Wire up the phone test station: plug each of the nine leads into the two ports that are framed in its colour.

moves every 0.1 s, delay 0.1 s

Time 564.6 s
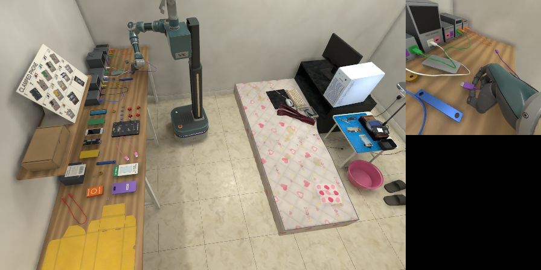C553 R325816674454589497477491597004t518533607i519560608m506545563r490542556l478542551e347734718

R444490488500506501500
R438499487500506500500
R439506488500505500500
R446510490500504501500
R457511493
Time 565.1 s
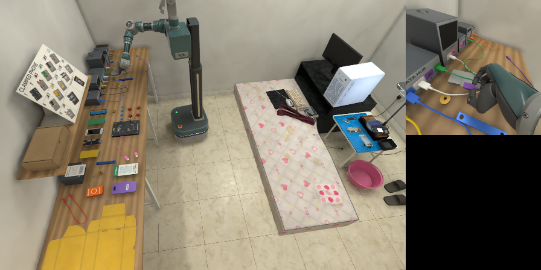C553 R297816669454589502485491599004t518533606i519560608m506545563r490542556l478542551e346735708

R471510495500501501500
R483507497
R493504499
hold
hold
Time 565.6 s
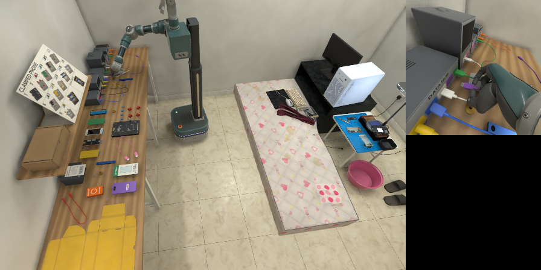C553 R285820668454589503487490599004t518533606i519560608m506545563r490542556l478542551e346739702

hold
hold
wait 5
R495499498497503499500
R490500497494506499500
R486500496493507499500
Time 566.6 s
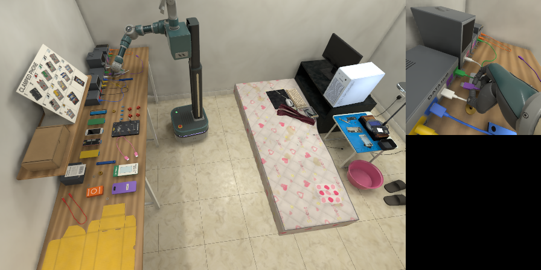C553 R283820668454589501491495599004t518533606i519560608m506545563r490542556l478542551e346739702

R488500497494506499500
R492499498496504500500
R498499499
hold
hold
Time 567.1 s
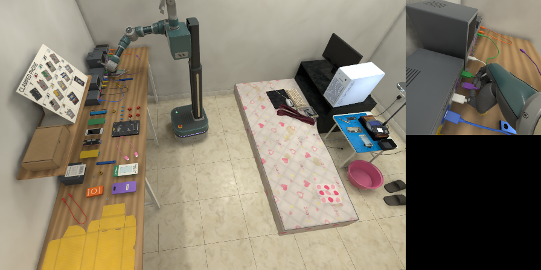C553 R280820667455589498497500600004t518533606i519560608m506545563r490542556l478542551e346740700

R501499500500500500500
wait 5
R500499499500499501500
R498498498
R497498498500500502500
R496499498
R497500499500501501500
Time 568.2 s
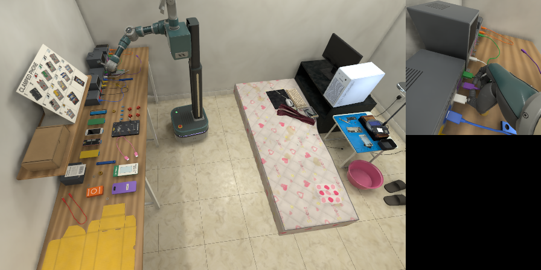C553 R278820667453588498497501600004t518533606i519560608m506545563r490542556l478542551e346741699

R497499499500502500500
hold
hold
hold
hold
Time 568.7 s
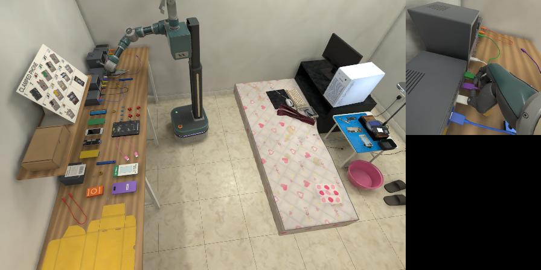C553 R277820667454589499499501600004t517534606i519560608m506545563r490542556l478542551e346741698

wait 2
R498499499500502501500t504526482i504475481r500501500
R496499499501503501500t505528481i505474480
R495499498501503501500t505528480i505474479
R494499499501503501500i506473479
hold
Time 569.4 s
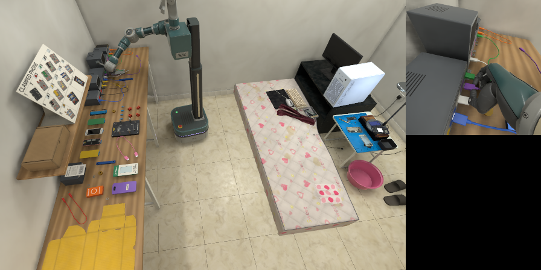C553 R276820666453588502503500600004t514534606i518561609m506545563r490543556l478542551e347742695

hold
hold
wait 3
R499499499t504515492i503484490
R501499499t500499500i500499500
R501499499i500501500
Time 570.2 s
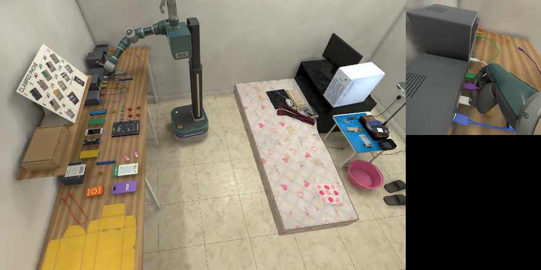C553 R276820666452588502503499600004t514534605i519561609m506545563r490543556l478542551e347742695

R502499499501499499500t500498500i499502500
R505500500502496496500t500497501i499502500
R508500501504492493500t500496501i499503500
R510501503504489492500t500497500
R510501502504489492500t500498500
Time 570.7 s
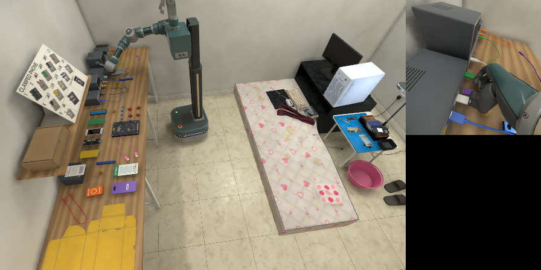C553 R278820667459591501494496600010t514531606i517565609m506545563r490543556l478542551e346741697

R507500502503493494500t501500500i500500499m500499504r500498503l500499503
R504500500t502500501m500499506r500499503
Rt503500501i500499499m500500506r500498506l501498506
Rt504500500m500500506r500500504l500499503
Rm500500505r500499503
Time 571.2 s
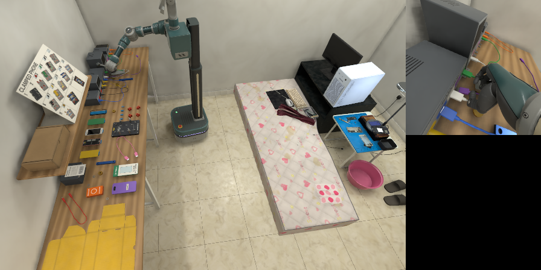C553 R280821667465594501487494599010t517530606i517565608m506544571r490541562l478540556e346740699

Rt503500500m500500502r500500502l500500502
Rt501502500i500497499m500500503r500499504l501499504
R501499499499500498500t500504499i501495498m500500501r500499503l501499503
R500500499498500495500t499502500i500497500m500500502
R500500500497500494500t499502499i500498499
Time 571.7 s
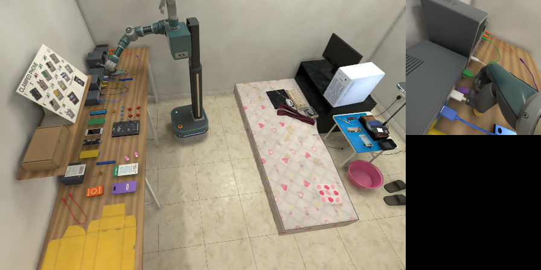C553 R280821667468595500487496599006t518532606i518561607m506544573r490540566l479539559e346740699

R501501500497500494500t500507497i501494497m500500498r500501498l500501498
R501500500t500499500i500498500m500500501r500500501l500501500
Rt500504498i501495498m500500499r500500499l500500499
Rt499497502i499504502m500500502r500500501l500500501
R501499499500500500500t500500501i500499501
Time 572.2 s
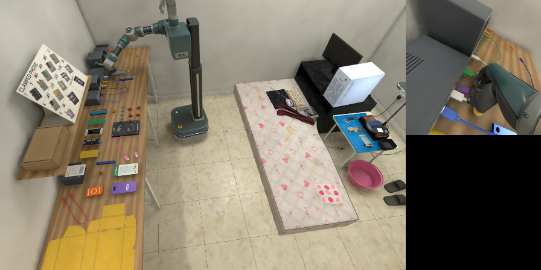C553 R280821667473596497487499599000t518535605i519557606m506544573r490540565l478539558e346740699

Rt500502502i500497502
Rt500504501
Rt500504500i501495500
Rt500504500i501495500
Ri501495499
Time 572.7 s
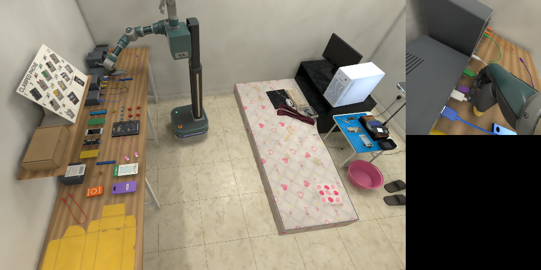C553 R280821667473596497487499599000t518538607i519553608m506544574r490541566l478539559e346740699

Rt500503500i501495499
Rt500504499
R502499500t500505499
Rt500506499i500497498
hold
Rt500503499i499499499
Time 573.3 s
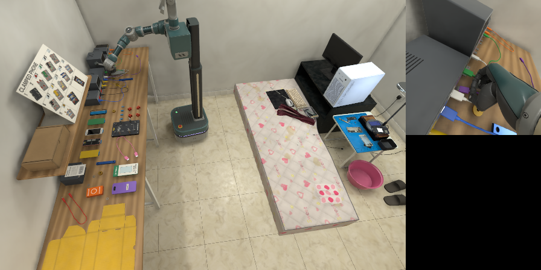C553 R280821667473596497487499599000t517541608i520551609m506544575r490541566l478539559e346740699

Rt501502498m500500499
Rr500500499
Ri501498498m500500498l501500499
Rt501503498m500500497r500500497l501500498
Ri501498498m500500497r500500497l501500497
Rt500503498m500500497r500500497
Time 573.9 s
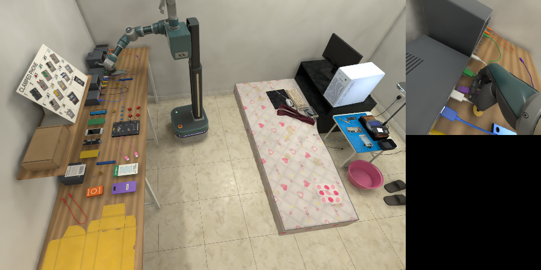C553 R280821667473596497487499599000t517541607i520552608m506544571r490540563l479539557e346740699

Rm500500497r500501498l500501498
Rt500501499i500499499m500500499
Rt500496499i499505499m500500502r500500501l500500501
Rt500490500i498511500m500500504r500499503l500498503
Rt500488501i498512500m500500505r500498503
Rt500492501m500500502r500500502l500499502
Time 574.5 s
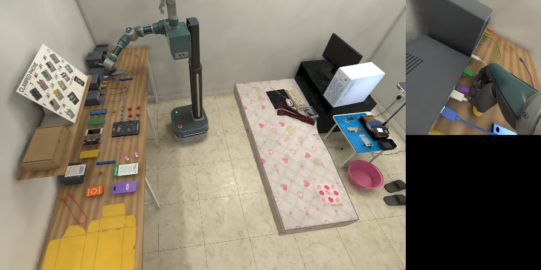C553 R280821667473596497487499599005t517533606i518561608m507544573r490540564l479539558e346740699

Rt500495500m500500501r500500502l500500501
Rl500501501
hold
R502499499501500501500t501500500i500500501
R502499499502500504500
R502499499502500506500
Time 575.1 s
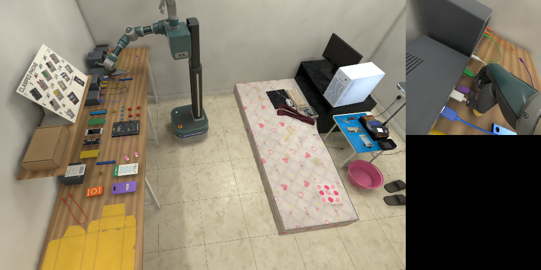C553 R280821667471596498487498599010t518530606i518564608m507544574r490540566l478539559e346740699

R502499500503500507500
R501498500502500505500
hold
Rt500500501
hold
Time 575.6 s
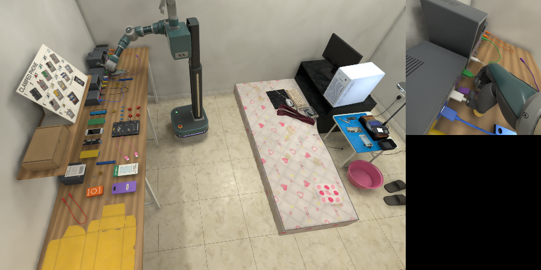C553 R280821667465594501487494599009t518530607i518564608m507544574r490540566l478539559e346740699

Ri500499499
Rt499501500
hold
R502498500
R503495500501500501500
R507489500
R513482501502500500500
R522478503t500501499i500499500
R532477504501500499500t501504498i501496499m500500499r500501499l501500499
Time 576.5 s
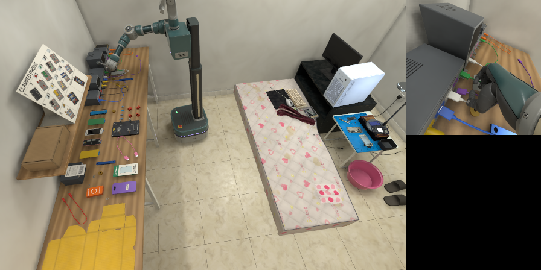C553 R283815668464593502487493599009t517530607i518564608m507544574r490540566l478539559e346735703

R544481507500500498500t500500499i500499500m500500501r499500500l501500500
R554488510499500496500t501505498i501495498m500500499r500500499l500500499
R560499512498501495500t500500501i500500501m500500501r500500501l500500501
R564509512498501494500t500502500i500497499m500500499r500500499l500499500
R562516510498501494500t500498501i500502501m500500501r500500501l500500501e504507519
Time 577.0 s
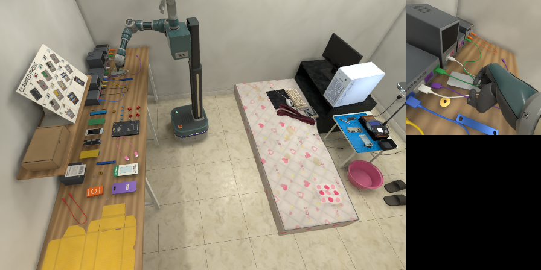C553 R308810672469595500487495599003t518534605i518560607m507544574r490540566l479539559e347731717

R555518508499501495500i500501501e503509512
R544517505
R531513503
R518509501
hold
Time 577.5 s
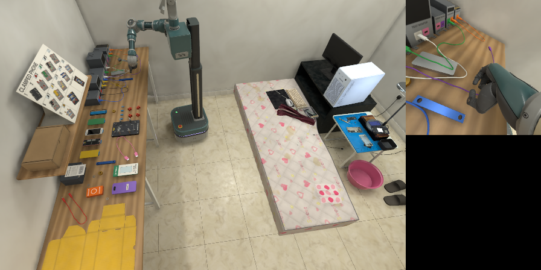C553 R331817675473596499488497599005t518532606i518561608m507544574r490540566l478539560e348735720

hold
hold
hold
hold
hold
R496503499t500501500i500498499
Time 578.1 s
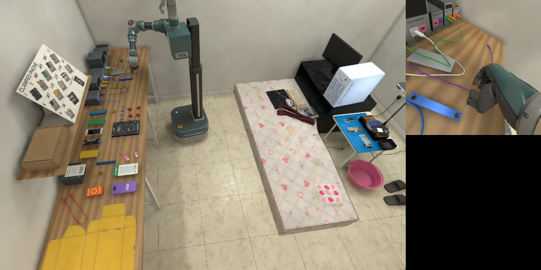C553 R331818675474596499488497599005t518532606i518561608m507544574r490540566l478539560e348735720

R490508499499500500500t500504499i500496498m500500498r500500498l500500499
R485514498t500501500i500498499m499500500r499500500l501500500
R484517499t501505498i501495498m500500498r500500498l501500498
R489518498t500499501i500501501m500500501r500500501l500500501
R495515499t500499501
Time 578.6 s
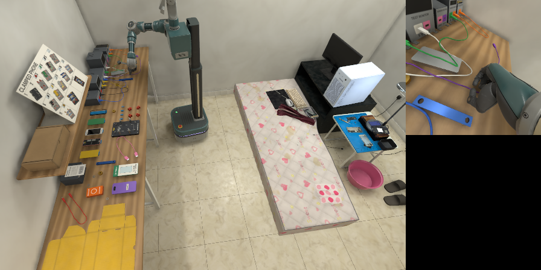C553 R324826675474597499488498599000t518536605i519558607m506543573r490540565l479539559e348739719

R500511499l500500501
R501506500
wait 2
R501502500
R501503500
Rt499500501i499501501
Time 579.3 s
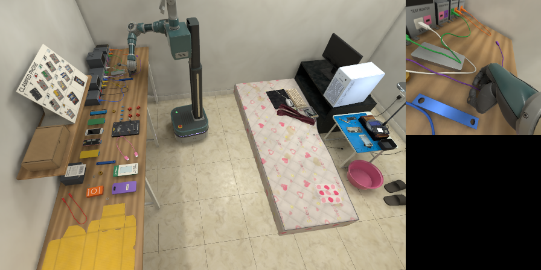C553 R324828675474596498488498599002t518534606i519559607m506544574r490540566l479539560e348740718

hold
hold
Rt500504501i500496501
hold
Ri501495500
Rt500502500i501495500
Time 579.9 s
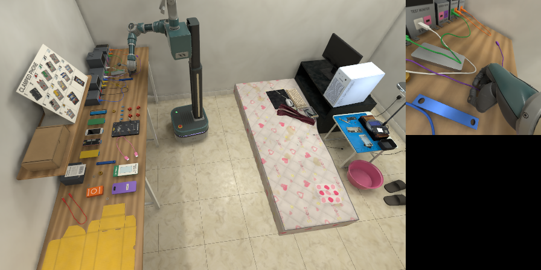C553 R324828675473596499488498599000t518538606i519556608m506544574r490540566l479539560e348740718

Ri501495500
Ri500496500
Rt500502501i500496500
Rt499503501
R502503499i501496499
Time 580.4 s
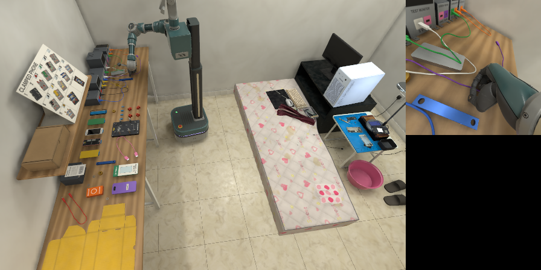C553 R324828675473596498488498599000t518539606i519552608m506544574r490540566l479539560e348740718

Rt500502499r500500499l500500499
Rt501506496i502493495m500500497r500500497l500500497
Rt501509495i502490494l501500497
Rm500500497r500500497
Rm500500497r500500497l501501497
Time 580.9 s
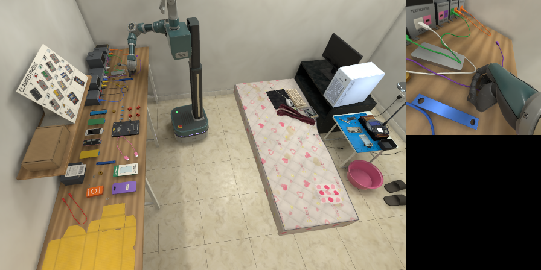C553 R324828675473596499488498599000t518539606i519552608m507544571r490540563l479539557e348740718

Rm500500497
Rm500500497r500500497
Rm500500497r500500497l500500498
Rm500500497l500500498
Rm500500497r500501497l500500498
